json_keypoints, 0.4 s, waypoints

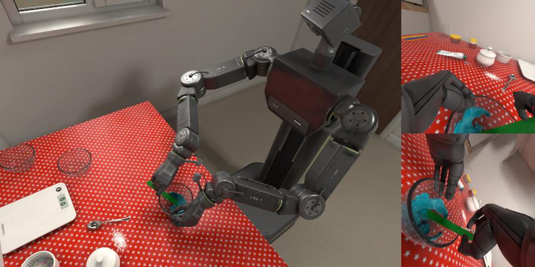R 661 -53 71, 42 -17 -89, 75 61 24, 9, tips 14 23 91, 15 51 92, 5 38 52, -9 36 47, -18 35 43. L 661 42 51, 44 -63 -64, -72 -68 17, 0, tips 13 -32 104, 17 -43 106, 4 -43 105, -11 -40 102, -23 -40 92. Camera 846 362 818, -45 -54 -71, -82 57 8
{"right": {"points": [610.7, -32.8, 178.2, 650.6, -61.9, 67.8, 672.2, -44.3, 74.7], "thumb": [14.4, 23.1, 91.2], "index": [15.0, 51.0, 92.1], "middle": [5.4, 37.8, 52.3], "ring": [-8.9, 35.9, 46.9], "little": [-18.3, 34.7, 42.6]}, "left": {"points": [608.0, 117.0, 127.6, 654.2, 34.9, 52.5, 668.5, 48.5, 49.2], "thumb": [13.0, -32.2, 104.4], "index": [16.6, -42.8, 105.6], "middle": [3.9, -43.4, 104.8], "ring": [-10.8, -39.6, 102.0], "little": [-22.7, -40.1, 92.2]}}

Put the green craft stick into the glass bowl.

{"right": {"points": [576.7, -58.1, 235.0, 621.8, -79.6, 124.0, 650.5, -53.7, 138.3], "thumb": [13.8, 15.5, 90.7], "index": [13.9, 62.6, 91.2], "middle": [5.4, 36.6, 60.3], "ring": [-8.8, 34.3, 53.2], "little": [-17.9, 33.0, 47.5]}, "left": {"points": [608.1, 117.1, 127.6, 654.3, 35.0, 52.5, 668.6, 48.6, 49.1], "thumb": [15.4, -47.0, 98.7], "index": [16.3, -32.5, 101.5], "middle": [4.1, -40.4, 103.3], "ring": [-9.8, -37.3, 101.0], "little": [-22.6, -40.1, 92.2]}}
